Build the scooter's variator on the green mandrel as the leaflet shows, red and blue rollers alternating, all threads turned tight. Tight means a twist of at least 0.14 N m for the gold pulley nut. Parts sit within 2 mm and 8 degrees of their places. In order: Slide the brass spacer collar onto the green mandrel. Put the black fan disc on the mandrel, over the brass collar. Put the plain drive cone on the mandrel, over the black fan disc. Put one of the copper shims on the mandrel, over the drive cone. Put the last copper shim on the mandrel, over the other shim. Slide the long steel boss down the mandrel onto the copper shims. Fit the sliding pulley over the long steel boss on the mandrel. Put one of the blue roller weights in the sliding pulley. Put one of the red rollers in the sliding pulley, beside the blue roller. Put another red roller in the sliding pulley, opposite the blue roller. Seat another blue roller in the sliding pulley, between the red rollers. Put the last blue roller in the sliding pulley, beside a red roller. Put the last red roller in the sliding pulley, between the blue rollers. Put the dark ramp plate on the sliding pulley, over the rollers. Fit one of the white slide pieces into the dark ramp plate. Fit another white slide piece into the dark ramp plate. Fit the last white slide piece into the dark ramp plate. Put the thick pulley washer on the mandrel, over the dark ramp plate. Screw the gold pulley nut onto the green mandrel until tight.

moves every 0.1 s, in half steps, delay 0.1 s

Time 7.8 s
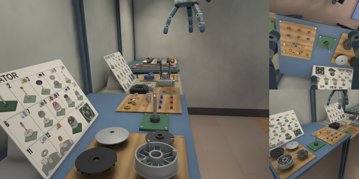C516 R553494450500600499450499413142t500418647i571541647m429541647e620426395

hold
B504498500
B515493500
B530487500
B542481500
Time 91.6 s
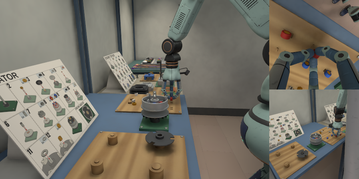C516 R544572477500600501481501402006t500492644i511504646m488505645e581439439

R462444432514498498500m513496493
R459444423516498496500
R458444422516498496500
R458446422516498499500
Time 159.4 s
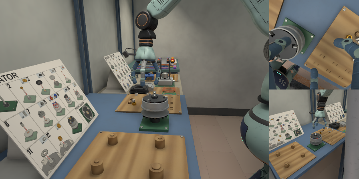C516 R508548452491598483520519596088t500443647i543525647m457525647e576438431

R483532546488514505500t500508500i490494500m510494500
R484534547488514505500t500508500i489494500m511494500
R484536547488514505500t500511500i489494500m511494500
R484534545487514504500t500512500i489494500m511494500
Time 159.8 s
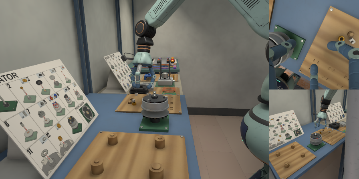C516 R505555462486596475529528591063t500453647i531518647m470518647e571445440

R484536545487512504500t500512500i489494500m511494500
R484536547487512504500t500512500i495497500m505497500
R484536547487514504500t500513500i495497500m505497500
R484536545487514504500t500513500
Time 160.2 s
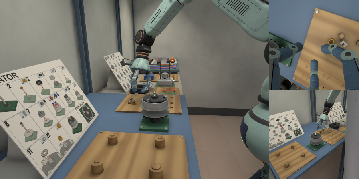C516 R501562472481592467537538585037t500469647i521512647m480512647e567455450

R484536545487512504500t500502499i494496498m506496498
R484536545486512502500t500504500i499499500m501499500
R484532539489512502500
R489528532491510502500m498501500
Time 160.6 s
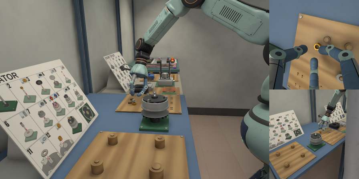C516 R497570482475588459544547576025t500477647i517509646m484509646e564467459

R495514518m499501500
R498504507497502500500
hold
hold
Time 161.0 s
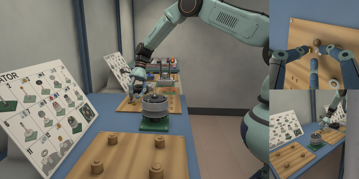C516 R496573485474586457546551573025t500479647i518510647m482510647e563470462

R497512497
R495522494
R496524496500498500500
R499518499
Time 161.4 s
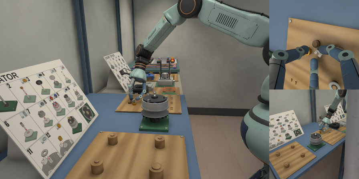C516 R495576484474586457546551573025t500479647i518510647m482510647e562472462

R500510500
hold
hold
Rt500506500i495497500m504497500
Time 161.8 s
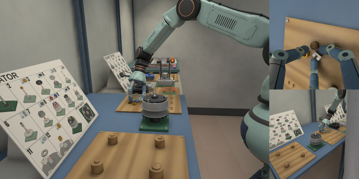C516 R495578484474586457546551573025t500479647i518510647m482510647e562473462

hold
Rt500506500i495497500m505497500
Rt500506500i495497500m505498500
Rt500506500i495497500m505498500
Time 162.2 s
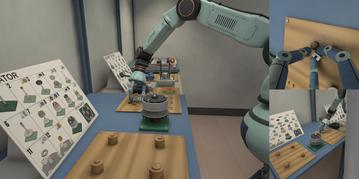C516 R495578484474586457546551573012t500488647i513507648m487507647e562473462

Rt500506499i499500499m501500499
Rt500506500m500500499
Rt500502499i494497498m505497498
Rt500503498i491495497m509495497
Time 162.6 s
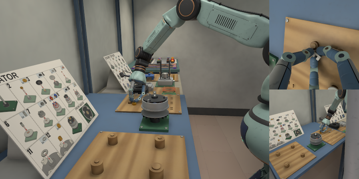C516 R495578484474586457546551573009t500491647i512507647m487507647e562473462

hold
R500498500m507497497
R501486499i492497496
R507472502
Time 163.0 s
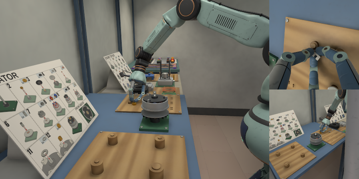C516 R495576484474586457546551573008t500491647i511506648m488506647e562472462

R524472508
R539482513
R535504511
R521524508m508498496
